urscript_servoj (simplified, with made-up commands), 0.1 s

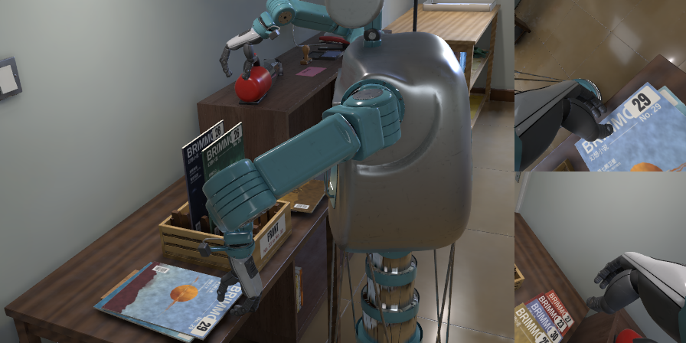R joints 79 89 -52 128 73 -71 41, 441 -378 392, 17 -1 -99, 99 0 17, 30, tips 15 24 125, 21 69 126, 4 69 126. L joints 86 50 -125 119 62 -58 -118, 359 240 38, 56 -18 -81, 77 -24 59, 25, tips 15 -27 124, 22 -66 125, 4 -67 125. Torso joints 348. Base. Camera 61 1285 842, 18 -89 -41, -98 -17 -6
right: servoj([1.3828, 1.5546, -0.9087, 2.2266, 1.2764, -1.2384, 0.7139])
right: rq_move(175)
right: set_thumb([0.015, 0.024, 0.125])
right: set_index([0.021, 0.069, 0.126])
right: set_middle([0.004, 0.069, 0.126])
left: servoj([1.5090, 0.8672, -2.1860, 2.0818, 1.0778, -1.0175, -2.0563])
left: rq_move(189)
left: set_thumb([0.015, -0.027, 0.124])
left: set_index([0.022, -0.066, 0.125])
left: set_middle([0.004, -0.067, 0.125])
set_torso([0.348])
set_base([0.000, 0.000, 0.0000])

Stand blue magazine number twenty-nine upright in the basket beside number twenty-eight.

right: rq_move(174)
left: servoj([1.4811, 0.8461, -2.1863, 2.0380, 1.0686, -0.9943, -2.0622])
left: rq_move(188)
set_base([0.000, 0.000, -0.0004])
